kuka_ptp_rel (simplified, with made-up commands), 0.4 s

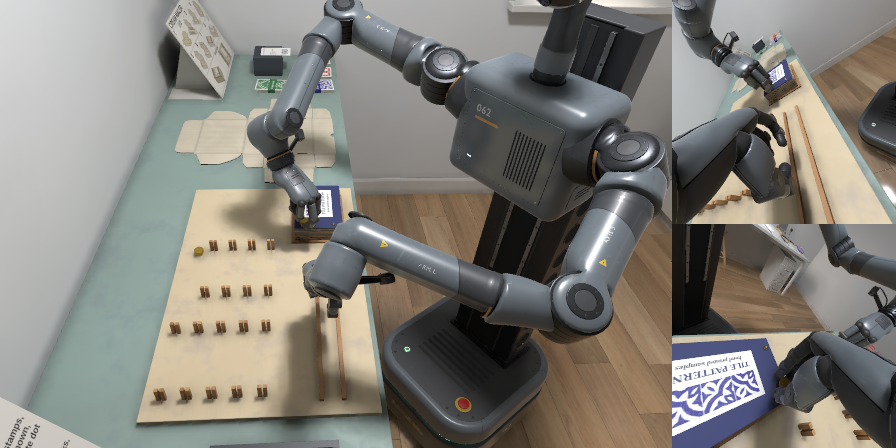R joints 68 98 -82 119 134 -56 -79, 426 -277 72, -1 0 -100, -10 99 1, 13, tips 14 31 124, 24 57 124, 6 63 125, -13 41 58. L joints 60 32 -52 87 97 -78 -53, 538 -36 79, -2 0 -100, 36 93 -1, 12, tips 17 -26 107, 26 -67 109, 6 -44 74, -13 -40 67. Torso joints 558. Base. Camera 924 459 814, -48 -59 -65, -80 60 3

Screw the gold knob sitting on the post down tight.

R: PTP_REL {A1 0.03, A2 -1.67, A3 0.76, A4 -1.70, A5 0.26, A6 -3.86, A7 -4.06}
R: GRIP(26.7)
R: SET_thumb({thumb_x 0.0, thumb_y -8.5, thumb_z -0.6})
R: SET_index({index_x 1.3, index_y 13.0, index_z -0.3})
R: SET_middle({middle_x 0.0, middle_y 8.3, middle_z -0.5})
R: SET_ring({ring_x 0.0, ring_y -1.0, ring_z 2.9})
L: PTP_REL {A1 -0.02, A2 -0.01, A3 -0.04, A4 0.27, A5 -0.10, A6 0.09, A7 0.25}
SET_base({forward 0.0, left 0.0, turn_left 0.05})
